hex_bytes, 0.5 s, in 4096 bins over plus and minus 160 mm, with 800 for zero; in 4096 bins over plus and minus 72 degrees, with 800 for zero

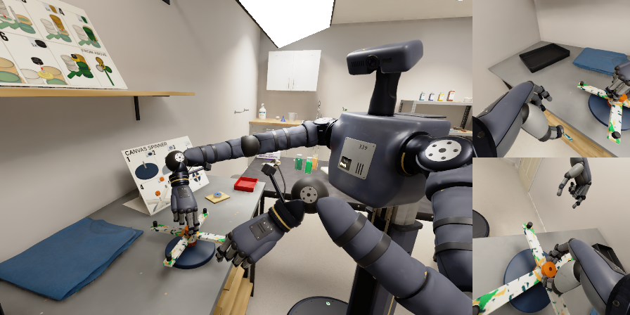R -139 421 622, 0 100 0, 41 -1 -91, 31, tips 16 24 124, 24 69 125, 7 71 126, -10 43 56, -22 42 51. L 3 356 433, -30 86 40, 80 0 60, 39, tips 15 -10 124, 15 -83 126, 6 -44 74, -10 -40 66, -22 -39 60. Camera 512, 1 28 96, 100 -2 0

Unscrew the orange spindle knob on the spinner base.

7F48058048117F896F9837FD7DA8008018237FF80581A7FE8087E884B7F77ED82D7FE8007FF800800800996800800800800800800800800800800800800800800800
